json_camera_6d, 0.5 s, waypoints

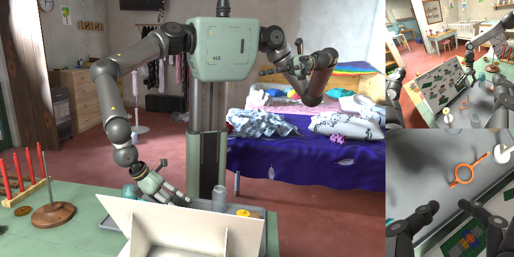R -87 257 943, 50 75 42, 68 -5 -73, 27, tips 0 -25 144, 23 103 129, 0 20 146, -23 103 129. L 298 -199 953, -82 27 -51, -54 -4 84, 126, tips 0 76 145, 23 -103 129, 0 -74 147, -23 -103 129. Base. Camera 645, 1 -95 -31
{"right": {"position": [-0.087, 0.257, 0.943], "rotation": [0.529, -0.654, 0.540, 0.683, -0.049, -0.728], "gripper": 0.027, "thumb": [0.000, -0.025, 0.144], "index": [0.023, 0.103, 0.129], "middle": [0.000, 0.020, 0.146], "ring": [-0.023, 0.103, 0.129]}, "left": {"position": [0.298, -0.199, 0.953], "rotation": [-0.203, -0.963, -0.178, -0.540, -0.042, 0.841], "gripper": 0.126, "thumb": [0.000, 0.076, 0.145], "index": [0.023, -0.103, 0.129], "middle": [0.000, -0.074, 0.147], "ring": [-0.023, -0.103, 0.129]}, "base": [0.000, 0.000, 0.000]}

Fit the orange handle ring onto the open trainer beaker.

{"right": {"position": [-0.078, 0.277, 0.947], "rotation": [0.598, -0.686, 0.415, 0.614, 0.059, -0.787], "gripper": 0.028, "thumb": [0.000, -0.024, 0.144], "index": [0.023, 0.102, 0.130], "middle": [0.000, 0.023, 0.146], "ring": [-0.023, 0.102, 0.130]}, "left": {"position": [0.298, -0.200, 0.953], "rotation": [-0.202, -0.963, -0.176, -0.539, -0.041, 0.841], "gripper": 0.126, "thumb": [0.000, 0.076, 0.145], "index": [0.023, -0.102, 0.129], "middle": [0.000, -0.074, 0.147], "ring": [-0.023, -0.102, 0.129]}, "base": [0.000, 0.000, 0.000]}
